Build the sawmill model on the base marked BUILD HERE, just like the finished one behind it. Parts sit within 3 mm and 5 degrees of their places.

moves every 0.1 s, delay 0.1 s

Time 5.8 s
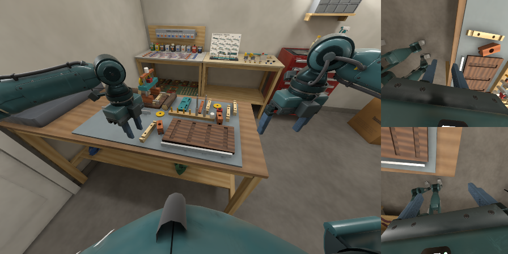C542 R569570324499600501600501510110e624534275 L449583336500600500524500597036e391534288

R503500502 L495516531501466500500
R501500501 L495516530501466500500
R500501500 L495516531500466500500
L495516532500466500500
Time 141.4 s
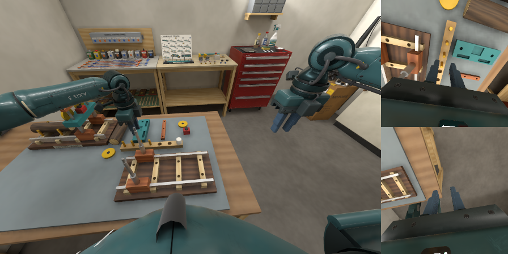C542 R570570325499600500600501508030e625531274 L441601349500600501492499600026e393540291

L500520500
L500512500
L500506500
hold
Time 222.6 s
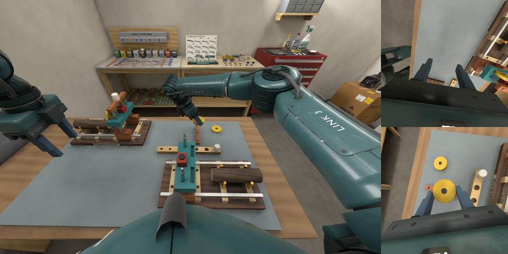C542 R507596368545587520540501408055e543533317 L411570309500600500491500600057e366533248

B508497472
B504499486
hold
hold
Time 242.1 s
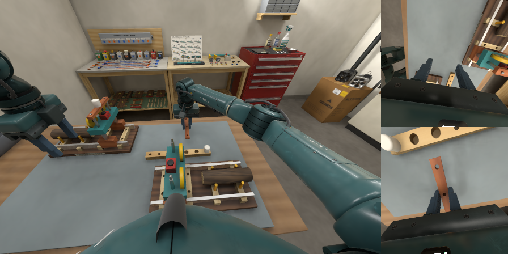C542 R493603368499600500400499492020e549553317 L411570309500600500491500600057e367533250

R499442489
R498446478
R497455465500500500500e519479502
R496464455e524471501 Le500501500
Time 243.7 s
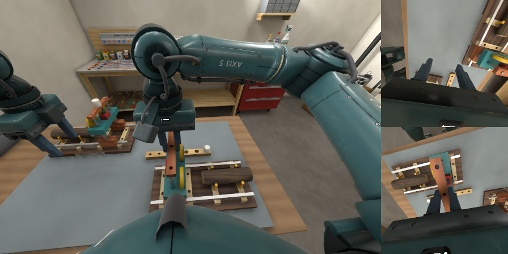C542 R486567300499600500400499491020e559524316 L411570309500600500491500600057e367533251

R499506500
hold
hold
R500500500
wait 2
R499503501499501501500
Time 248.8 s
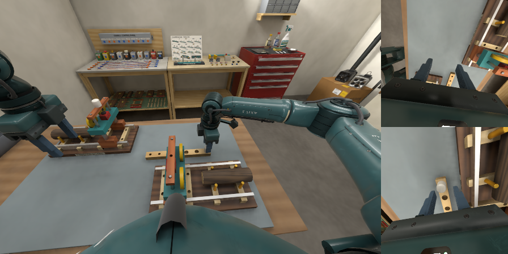C542 R516609339499600501510501401043e587549311 L411570309500600500491500600057e367533250

R502516505
R500516502
R499513500
R500509500
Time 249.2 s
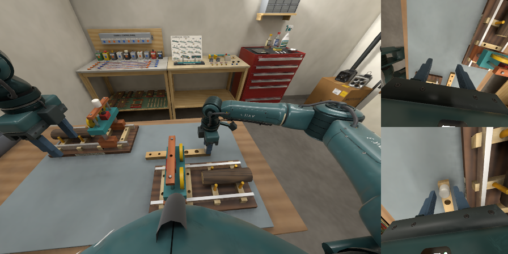C542 R516616341499600500510500401043e586552311 L411570309500600500491500600057e367533250

hold
R500501500
R500500499500500500473
hold
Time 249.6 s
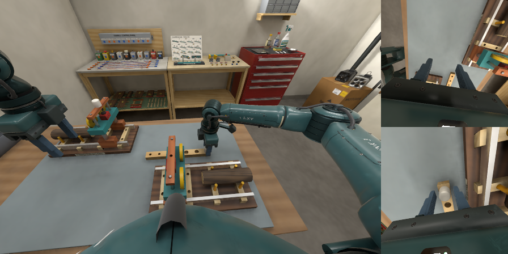C542 R516617341499600500510500401043e586553311 L411570309500600500491500600057e367533250

R500500500
hold
hold
hold
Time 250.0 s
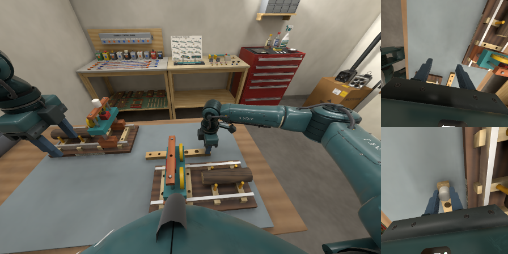C542 R516617341499600500510500401025e586553311 L411570309500600500491500600057e367533250

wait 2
R500491500
R500480500
R499471498
R496466495
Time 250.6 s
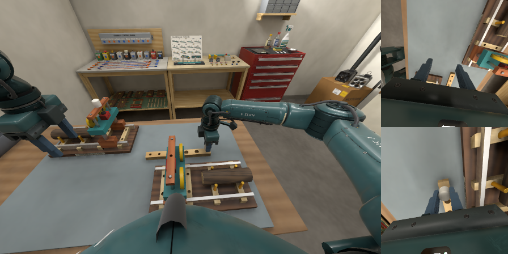C542 R516610340499600500510501401025e586550311 L411570309500600500491500600057e367533250

R491458489499501500500
R486451482e493474505
R480450474
R476454469500501499500
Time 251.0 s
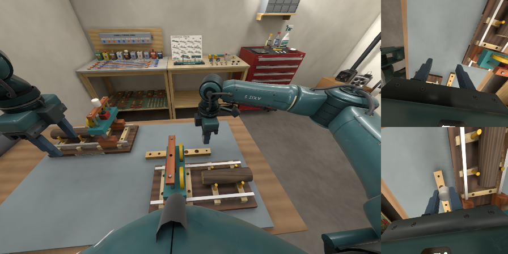C542 R510589332499600500509500400025e584539313 L411570309500600500491500600057e367533251

R473458467
R471461464
R470462463
R471464464500501501500
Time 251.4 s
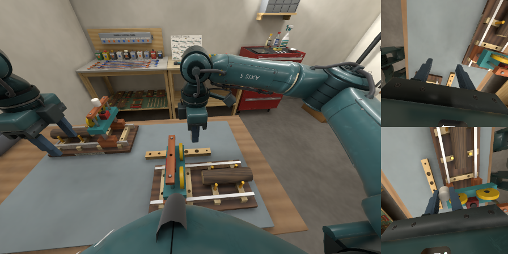C542 R498571317500600500509500400025e573529315 L411570309500600500491500600057e367533251

R473468466e472471500
R475474470e475468497
R480488476e479479497
R486502482
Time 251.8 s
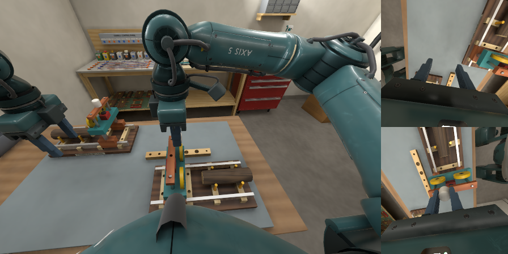C542 R487561303500600500508500400025e562518315 L411570309500600500491500600057e367533251

R492509491
R497510498
R500507500
hold
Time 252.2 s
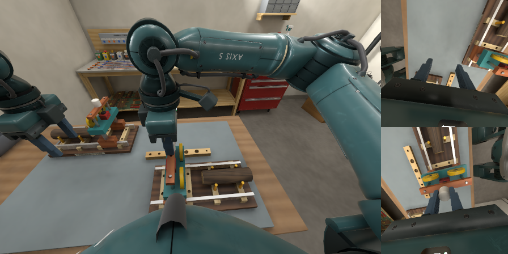C542 R485564301499600500508500400025e559519315 L411570309500600500491500600057e367533250

hold
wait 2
R499504500
R499508500
R499508499
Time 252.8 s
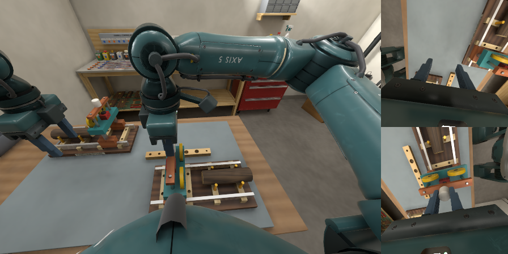C542 R485566301499600500508500400025e559520315 L411570309500600500491500600057e367533251

R500505500
R500503500
R500503500
hold
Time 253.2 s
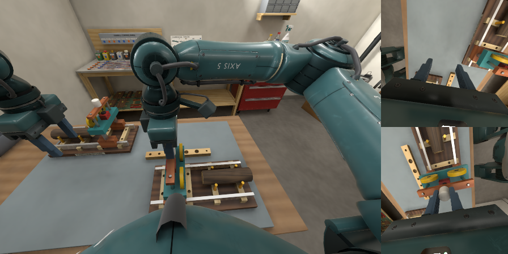C542 R485568301499600500508500400025e559521316 L411570309500600500491500600057e367533251

hold
hold
R500503500
R500505500
R500505500
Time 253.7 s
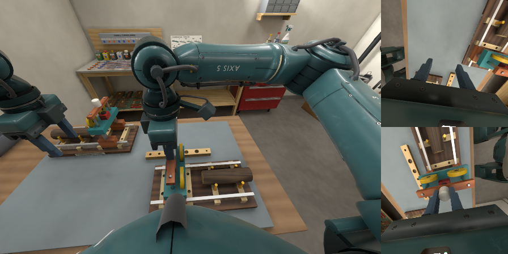C542 R485569301499600500508500400025e559522316 L411570309500600500491500600057e367533251

R500504500499500500511
hold
R500501500500500500500
hold
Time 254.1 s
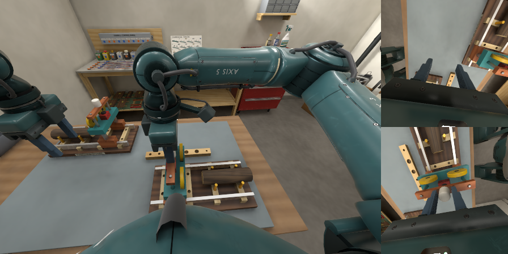C542 R485570301499600499508499400036e559522316 L411570309500600500491500600057e367533250

hold
hold
R500490500
R501480501
R507474502
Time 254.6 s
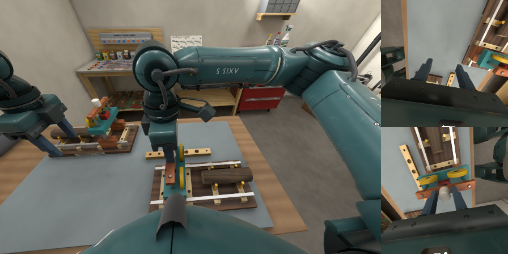C542 R485566301499600499508499400036e559520315 L411570309500600500491500600057e367533250

R516474505500500500540
R534485509500500500540
R549498514500500500540
R557506516500500500540
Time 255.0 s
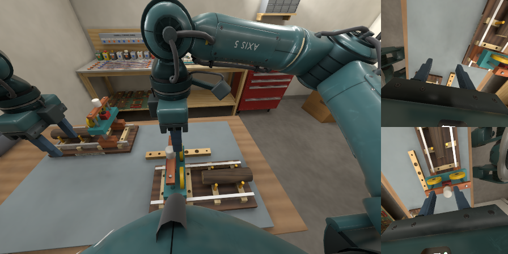C542 R496559304499600500508500400052e573519313 L411570309500600500491500600057e367533251

R558509516500500500540
R557510515499500499540
R557510516499500499535
R558510516e549513469
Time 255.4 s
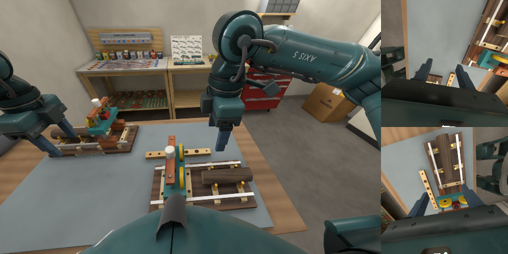C542 R521563311499600499508499400088e598527304 L411570309500600500491500600057e367533250

R558510516e546511465
R556509516
R555509516
R550508514
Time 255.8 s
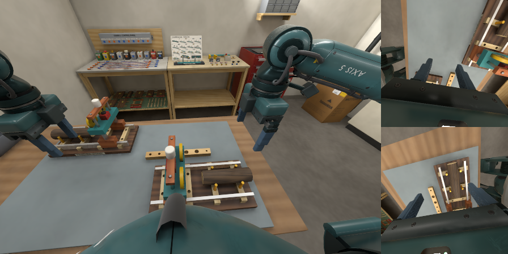C542 R546567318499600499508500400110e616533288 L411570309500600500491500600057e367533250

R544507512
R536506510
R528505509
R520504506
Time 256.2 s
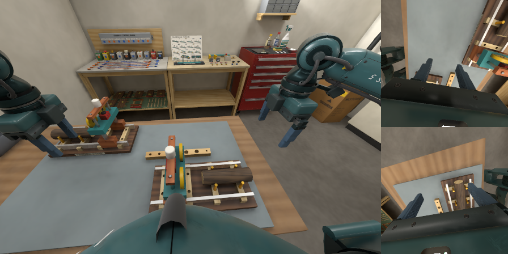C542 R566570324499600500508500400110e623536278 L411570309500600500491500600057e367533250

R513502504
hold
R501500501
R500500500
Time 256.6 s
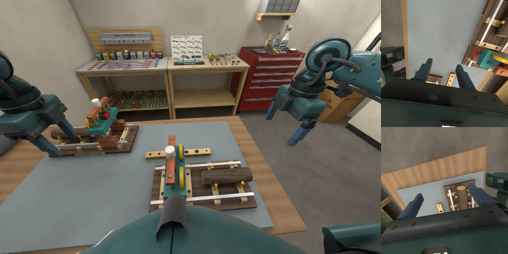C542 R569571325499600500508500400110e624536276 L411570309500600500491500600057e367533250

hold
hold
hold
hold
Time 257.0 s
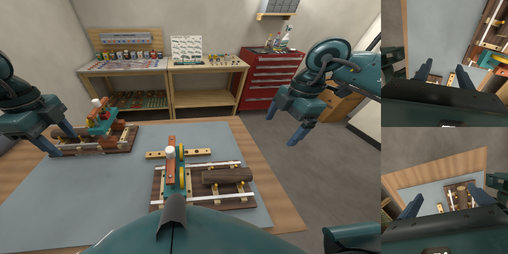C542 R569571325499600500508500400110e624536276 L411570309500600500491500600057e367533251

hold
hold
hold
hold
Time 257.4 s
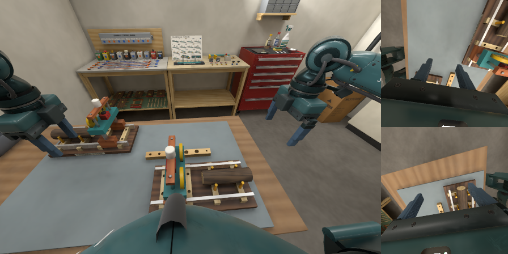C542 R569571325499600500508500400110e624536276 L411570309500600500491500600057e367533251

done
